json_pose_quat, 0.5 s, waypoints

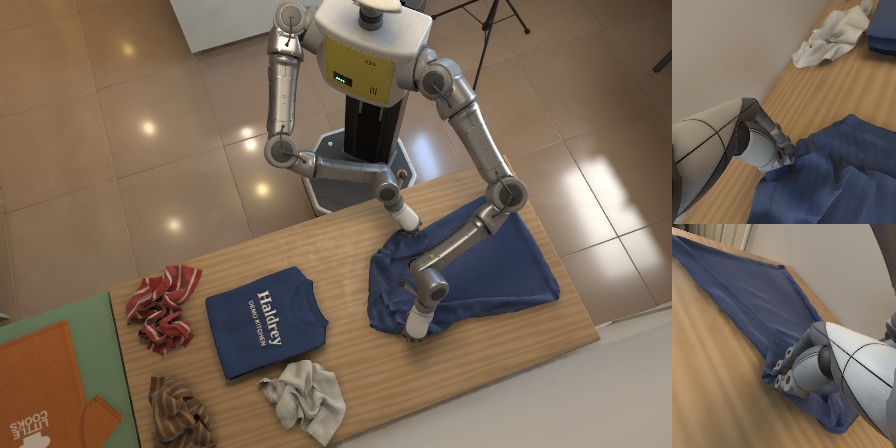R 389 324 847, 1 0 -100, 31 95 1, 0, tips 16 38 136, 25 52 135, 6 56 135, -11 51 132. L 710 460 856, 0 0 -100, -99 -15 0, 0, tips 17 -40 136, 24 -54 136, 6 -53 136, -11 -52 132. Base. Camera 993 332 2459, -30 -14 -94, -42 91 0
{"right": {"position": [0.389, 0.324, 0.847], "rotation": [0.003, 0.155, 0.988, 0.003], "gripper": 0.000, "thumb": [0.016, 0.038, 0.136], "index": [0.025, 0.052, 0.135], "middle": [0.006, 0.056, 0.135], "ring": [-0.011, 0.051, 0.132]}, "left": {"position": [0.710, 0.460, 0.856], "rotation": [0.001, -0.758, 0.653, 0.000], "gripper": 0.000, "thumb": [0.017, -0.040, 0.136], "index": [0.024, -0.054, 0.136], "middle": [0.006, -0.053, 0.136], "ring": [-0.011, -0.052, 0.132]}, "base": [0.000, 0.000, 0.000]}

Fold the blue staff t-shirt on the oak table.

{"right": {"position": [0.371, 0.273, 0.906], "rotation": [0.000, 0.097, 0.995, 0.001], "thumb": [0.020, 0.067, 0.125], "index": [0.022, 0.041, 0.130], "middle": [0.006, 0.049, 0.132]}, "left": {"position": [0.729, 0.472, 0.924], "rotation": [0.000, -0.768, 0.640, 0.000], "thumb": [0.020, -0.066, 0.125], "index": [0.021, -0.039, 0.130], "middle": [0.006, -0.046, 0.132], "ring": [-0.011, -0.052, 0.131]}}
